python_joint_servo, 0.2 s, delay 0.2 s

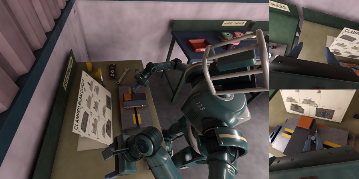R joints 23 60 -22 126 -111 63 0, 457 -205 139, 52 49 -70, 69 -72 0, 11. L joints 113 66 -80 109 -101 96 54, 490 342 363, 56 14 -81, 24 -97 0, 74. Torso joints 467. Base. Camera 413 458 896, 3 -66 -75, -99 -11 5
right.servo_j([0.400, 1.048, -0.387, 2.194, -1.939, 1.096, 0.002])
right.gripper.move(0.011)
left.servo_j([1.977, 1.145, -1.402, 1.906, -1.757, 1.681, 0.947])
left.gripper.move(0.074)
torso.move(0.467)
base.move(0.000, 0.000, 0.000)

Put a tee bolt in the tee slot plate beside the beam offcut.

right.servo_j([0.398, 1.048, -0.387, 2.193, -1.939, 1.093, 0.000])
right.gripper.move(0.026)
